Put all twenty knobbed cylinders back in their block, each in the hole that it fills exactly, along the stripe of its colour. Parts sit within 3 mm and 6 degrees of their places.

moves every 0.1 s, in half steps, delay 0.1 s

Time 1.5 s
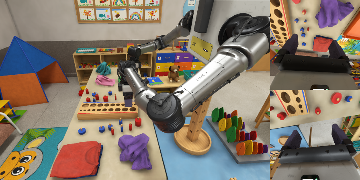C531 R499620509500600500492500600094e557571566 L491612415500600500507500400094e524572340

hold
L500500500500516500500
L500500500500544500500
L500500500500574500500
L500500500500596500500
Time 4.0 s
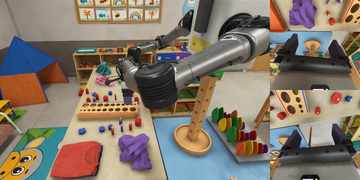C531 R499620509500600500492500600094e557571566 L493606412507600499511500599094e514544336

L531418457498500487500
L531414455498500487500e517452453
L530412453499500485500e519450454
L530410453499500485500e520448458
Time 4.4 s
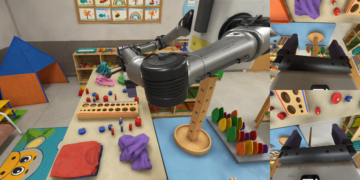C531 R499620509500600500492500600094e557571566 L500587402517599498510500599094e516536327

L531412455498500487500
L531414457498500487500
L528422461499500485500
L524432464499500485500
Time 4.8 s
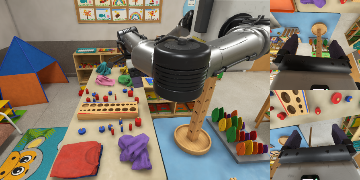C531 R499620509500600500492500600094e557571566 L506570393526597497510500599094e521526318

L520444471498500487500
L516456478498500487500
L511468485498500487500
L508480490498500487500
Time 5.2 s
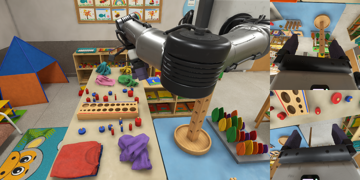C531 R499620509500600500492500600094e557571566 L510560388534594497510500599094e525521314

L506490496499500489500
hold
hold
hold
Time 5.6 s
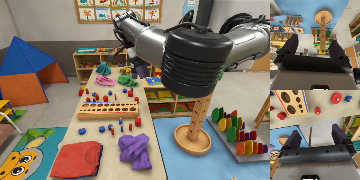C531 R499620509500600500492500600094e557571566 L511557387540591496510500599094e525520314

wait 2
Re489478509
Re478458516
Re475448519
Re476452515
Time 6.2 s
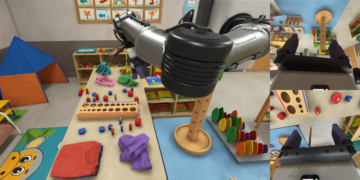C531 R499620509500600500492500600094e555567568 L511557387540591496510500599094e525520314

Re477454513
Re477456512
Re479460508
Re477460505
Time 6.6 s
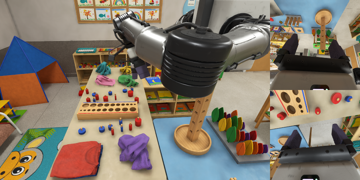C531 R499620509500600500492500600094e550558571 L511557387540591496510500599094e525521314

Re479460506
Re480462504
Re480464502
Re479466500
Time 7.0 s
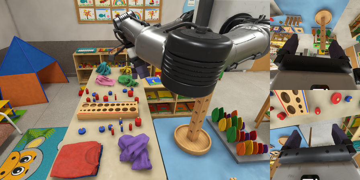C531 R499620509500600500493500600094e546550572 L511557387540591496510500599094e525520314

Re479466500
Re480466498 Le502492501
Re480464498
Re482470496
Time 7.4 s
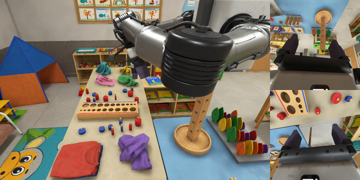C531 R499620509500600500492500600094e542543572 L511557387540591496510500599094e525520314

hold
hold
hold
R499506510500500500460
R496514524500500500460
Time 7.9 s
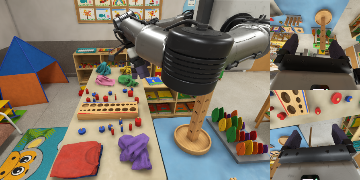C531 R499620509500600500492500600094e540539571 L511557387540591496510500599094e525519314

R495524541500500500460
R496532551
R494542565500502500460
R493550573500502500460
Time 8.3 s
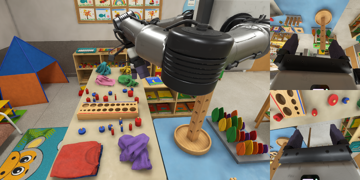C531 R498624516500600500492500600079e543539573 L511557387540591496510500599094e525519314

R491554579500502500460
R492556582500502500465
R492558582
R490560581e501510498
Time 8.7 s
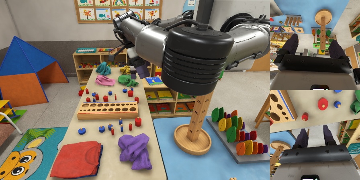C531 R497635532500600500494500600043e547541575 L511557387540591496510500599094e525519314

R490564577
R490566575502502501500
R494568570
R494570563500502500500
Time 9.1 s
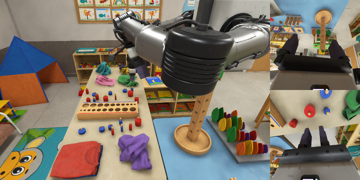C531 R495648548500600500495500600026e547544574 L511557387540591496510500599094e525519314

R495566549499502502500
R496560537
R497550522
R498540512500502500500
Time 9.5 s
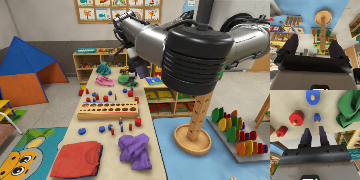C531 R494662559500600500496500600026e544552570 L511557387540591496510500599094e525519314

R499528504
R499518502
hold
R500502500
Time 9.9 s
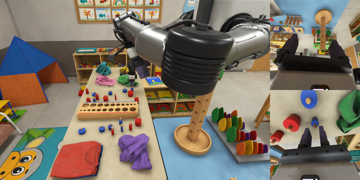C531 R493668560500600499497501600026e543557567 L511557387540591496510500599094e525519314

hold
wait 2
R500506500
R500514500
R501520498
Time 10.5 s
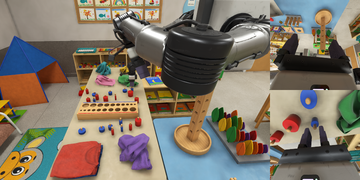C531 R493669560500600500497500600026e542558567 L511557387540591496510500599094e525519314

R500522500502500501500e487512487
R500524500
R498522499
R500520500
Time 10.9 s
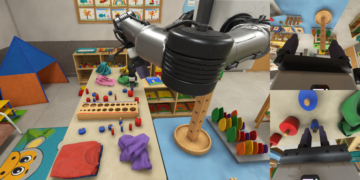C531 R493673560500600500497500600026e540560564 L511557387540591496510500599094e525520314

R500516500
R502510501
hold
hold
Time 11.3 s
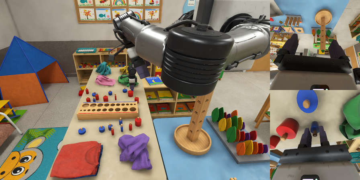C531 R493677560500600500497500600026e540563562 L511557387540591496510500599094e525520314

R498500499500500500474
hold
hold
hold
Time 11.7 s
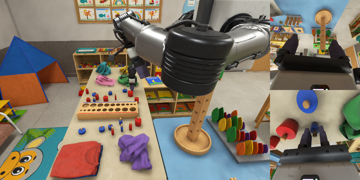C531 R493677560500600500497500600026e540563562 L511557387540591496510500599094e525520314

hold
hold
hold
hold
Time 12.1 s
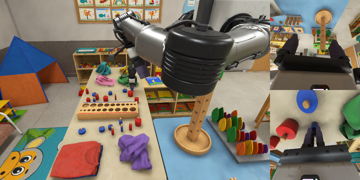C531 R493677560500600500497500600011e540563562 L511557387540591496510500599094e525520314

R500496500
R500486500
R501470498
R498452493
R497438484
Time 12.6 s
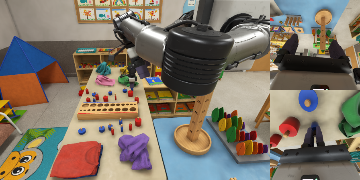C531 R493673560500600500497500600011e540561564 L511557387540591496510500599094e525520314

R491428463
R487428443
R482440420
R480458407e472486489
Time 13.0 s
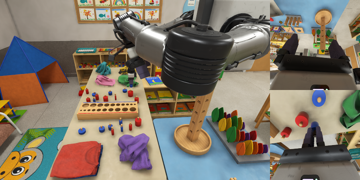C531 R491658551500600501497499600011e542552569 L511557387540591496510500599094e525520314

R477478396
R474492393
R476500391
R476500391
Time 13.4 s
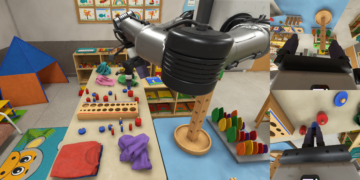C531 R487654530500600501497499600011e536551565 L511557387540591496510500599094e525519314

R476500393e449520450
R476502393e448518445
R475504395e451522442
R478508400e457524440
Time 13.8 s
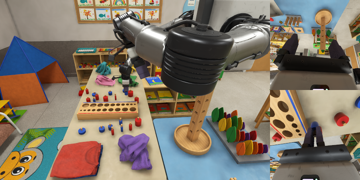C531 R482654508500600501497499600011e526555555 L511557387540591496510500599094e525520314

R478512411
R482514425
R488520446
R493522464
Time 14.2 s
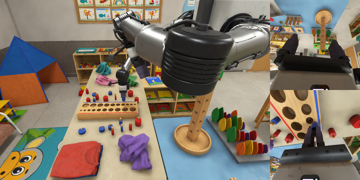C531 R478657491500600500497500600011e518560543 L511557387540591496510500599094e525520314

R495520482
R498514493
R500508500
hold
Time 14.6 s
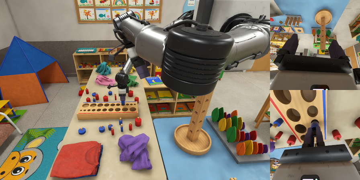C531 R477661487500600500497500600011e517564538 L511557387540591496510500599094e525520314

R500502500
hold
hold
hold
R500502500
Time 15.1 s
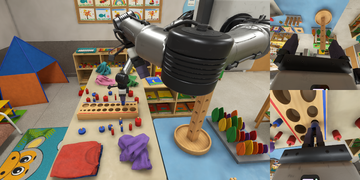C531 R477661487500600500497500600011e517564538 L511557387540591496510500599094e525520314

R498506499
R498510499
R500514500
R500520500
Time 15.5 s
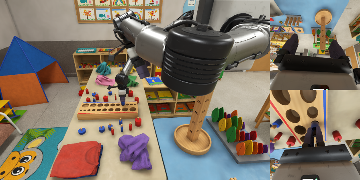C531 R477662487500600500497500600011e517565537 L511557387540591496510500599094e525520314

R500526500
R500528500
R500524500
R500522500
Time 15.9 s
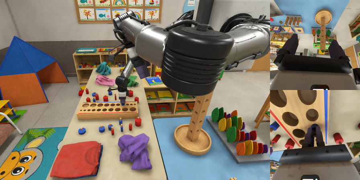C531 R477667487500600500497500600011e517568535 L511557387540591496510500599094e525520314

R500518500500500500510
R503512499500500500508
R500504500
hold
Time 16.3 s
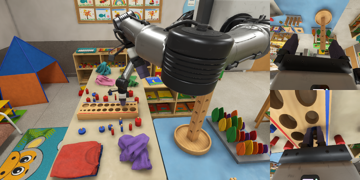C531 R477671487500600500497500600019e518570533 L511557387540591496510500599094e525520314

R500498500500500500508
R500488500e494486504
R501476504
R502470520
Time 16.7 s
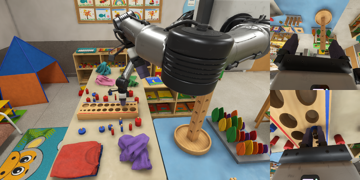C531 R477669487500600500497500600019e517570533 L511557387540591496510500599094e525520314

R510472539
R517480564
R520488582 L500500500
R523494592
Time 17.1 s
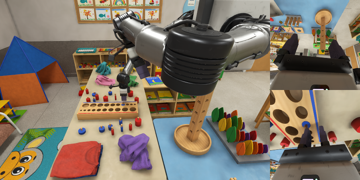C531 R479664497500600500497500600027e519565541 L511557387540591496510500599094e525520314

R524496594e536476558
R524498594e535476553
R524498594e536478550
R525500592e538478546
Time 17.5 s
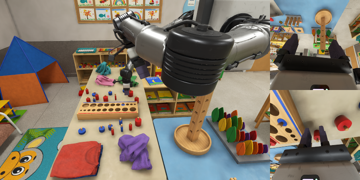C531 R484663516500600500497500600027e526560553 L511557387540591496510500599094e525520314

R523502590
R518504580
R516504568
R512504552
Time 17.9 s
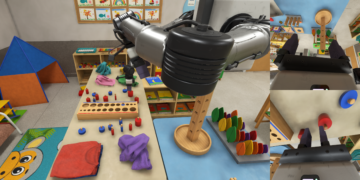C531 R488664533500600500497500600027e534557561 L511557387540591496510500599094e525520314

R510504541
R507506525
R503506511
R499506502
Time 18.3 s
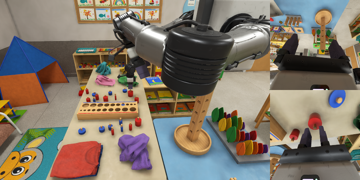C531 R490665541500600500497500600027e537556564 L511557387540591496510500599094e525520314

hold
hold
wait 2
R501506498
R501512498
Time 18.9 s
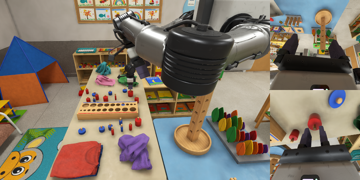C531 R490666541500600500497500600027e537557564 L511557387540591496510500599094e525520314

R501518498
R501522498500500500492
R500524500
R500524500
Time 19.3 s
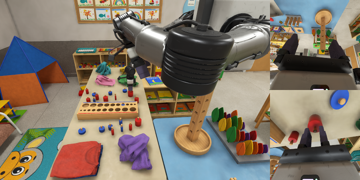C531 R490670541500600500497500600027e536559562 L511557387540591496510500599094e525520314

R500520500
R502516501
hold
R500502500
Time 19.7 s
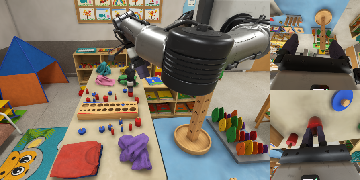C531 R490673541500600500497500600019e536562560 L511557387540591496510500599094e525520314

R498500499
R498500499500500500481
hold
R500500500
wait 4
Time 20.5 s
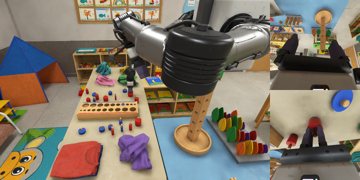C531 R490673541500600500497500600019e536562560 L511557387540591496510500599094e525520314

hold
hold
hold
R500492500
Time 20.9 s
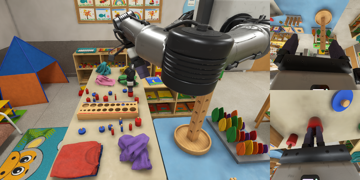C531 R490673541500600500497500600011e536562560 L511557387540591496510500599094e525520314

R501480498
R501464492e501472515
R502450480e502464520
R503442457e501464517
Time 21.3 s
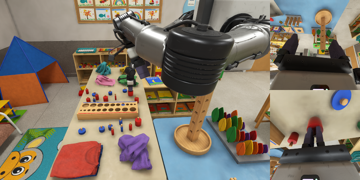C531 R490670540500600500497500600011e536559562 L511557387540591496510500599094e525520314

R505444432498500499500e498470512
R508452412
R507464401
R509476396
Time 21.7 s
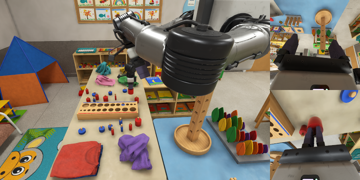C531 R491658528500600500497500600011e535554564 L511557387540591496510500599094e525520314

R508486391
R508494391e461520458
R508498391e457522450
R507500393
